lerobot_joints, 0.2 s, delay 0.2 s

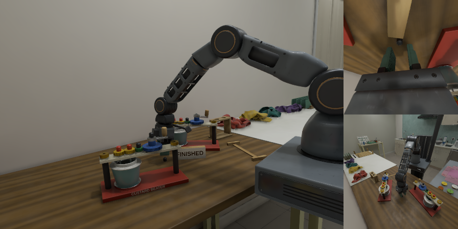R joints -11 55 80 10 42 118, 602 129 46, 6 12 -99, -92 40 0, 31. Torso joints 576. Base. Camera -54 691 365, 71 -68 -19, -70 -71 -6
{"j1.pos": -11.2, "j2.pos": 54.6, "j3.pos": 79.7, "j4.pos": 9.5, "j5.pos": 41.5, "j6.pos": 117.8, "grip.pos": 33, "t1.pos": 575.5, "forward.pos": 0.0, "left.pos": 0.0, "turn_left.pos": 0.0}

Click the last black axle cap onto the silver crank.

{"j1.pos": -11.2, "j2.pos": 55.9, "j3.pos": 78.9, "j4.pos": 9.7, "j5.pos": 41.2, "j6.pos": 117.3, "grip.pos": 33, "t1.pos": 575.5, "forward.pos": -0.2, "left.pos": 0.0, "turn_left.pos": 0.0}
